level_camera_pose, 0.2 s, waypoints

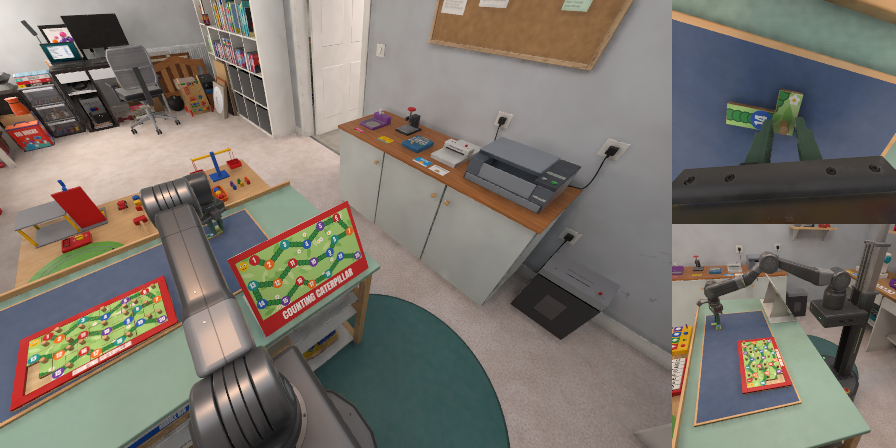R -490 751 766, 0 100 0, 53 1 85, 25. Base. Head -38 44. Camera 1544, 0 69 73, 100 0 0
R378688441500600500553501585025 B500500500 E500500

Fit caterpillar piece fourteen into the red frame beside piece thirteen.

R378688441500600500553501585000 E501500
